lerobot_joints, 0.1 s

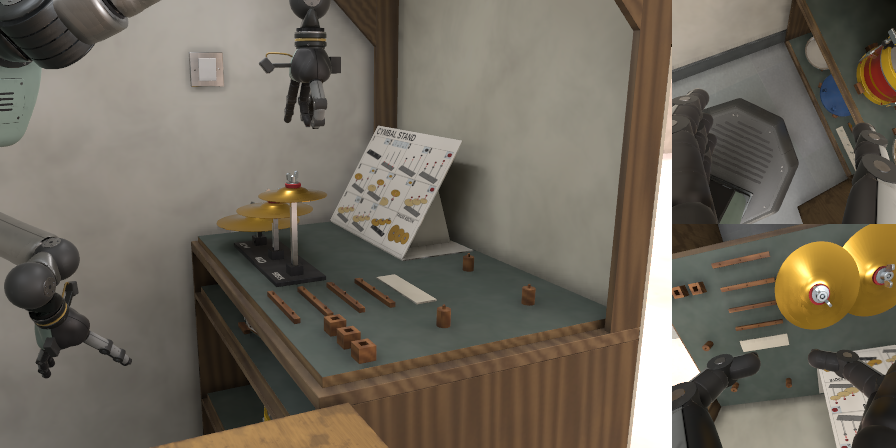R joints 138 55 -136 99 -83 24 81, 504 -416 1136, -1 0 -100, 72 69 -1, 39, tips 0 -29 129, 23 103 129, 0 28 131, -23 103 129. L joints 15 -4 -94 81 -71 -107 -83, 208 -81 712, 53 15 -83, 37 -93 6, 126, tips 0 76 145, 23 -74 147, 0 -74 147, -23 -74 147. Torso joints 804. Base. Camera -594 -1017 1254, 87 44 -24, 45 -89 -1
{"right_j1.pos": 137.8, "right_j2.pos": 55.4, "right_j3.pos": -135.6, "right_j4.pos": 99.0, "right_j5.pos": -82.8, "right_j6.pos": 24.1, "right_j7.pos": 80.8, "right_grip.pos": 31, "right_thumb_x.pos": 0.0, "right_thumb_y.pos": -29.3, "right_thumb_z.pos": 128.7, "right_index_x.pos": 23.0, "right_index_y.pos": 102.6, "right_index_z.pos": 129.2, "right_middle_x.pos": 0.0, "right_middle_y.pos": 27.9, "right_middle_z.pos": 130.6, "right_ring_x.pos": -23.0, "right_ring_y.pos": 102.6, "right_ring_z.pos": 129.1, "left_j1.pos": 15.3, "left_j2.pos": -3.9, "left_j3.pos": -94.3, "left_j4.pos": 81.5, "left_j5.pos": -71.1, "left_j6.pos": -107.3, "left_j7.pos": -82.6, "left_grip.pos": 100, "left_thumb_x.pos": 0.0, "left_thumb_y.pos": 75.7, "left_thumb_z.pos": 144.9, "left_index_x.pos": 23.0, "left_index_y.pos": -74.0, "left_index_z.pos": 146.6, "left_middle_x.pos": 0.0, "left_middle_y.pos": -74.0, "left_middle_z.pos": 146.6, "left_ring_x.pos": -23.0, "left_ring_y.pos": -74.0, "left_ring_z.pos": 146.6, "t1.pos": 803.6, "forward.pos": 0.0, "left.pos": 0.0, "turn_left.pos": 0.0}

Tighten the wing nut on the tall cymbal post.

{"done": true}
